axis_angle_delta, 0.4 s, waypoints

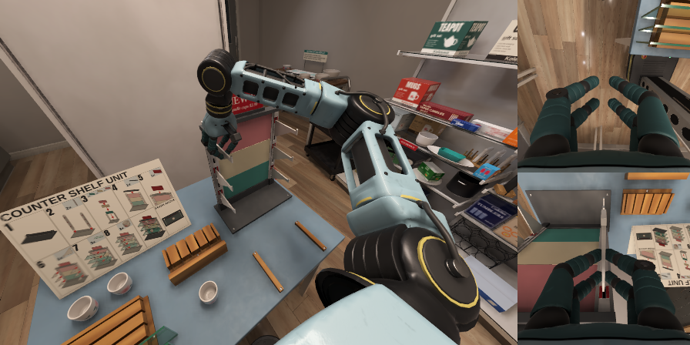R 525 -247 1103, 25 -1 -97, 5 100 0, 0, tips 19 -7 130, 19 7 130, -19 6 130, -19 -7 130. L 204 500 984, 0 0 -100, 0 -100 0, 12, tips 19 15 131, 19 -14 131, -19 -14 131, -19 14 131. Base. Head -40 40. Camera 116 -54 1385, 59 -49 -64, -64 -77 0

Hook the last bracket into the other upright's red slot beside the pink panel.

right position: 1.8 0.0 0.0; rotation: -0.10 0.94 0.32 1.6; thumb: 0.0 2.0 -1.2; index: 0.0 -3.1 -2.2; middle: 0.0 -3.0 -2.1; ring: 0.0 2.9 -1.9
left position: 0.0 0.0 0.0; rotation: -0.92 0.40 -0.05 0.1; gripper: 1.3; thumb: 0.0 0.0 0.0; index: 0.0 0.0 0.0; middle: 0.0 0.0 0.0; ring: 0.0 0.0 0.0
base: 0.0 0.0 0.0
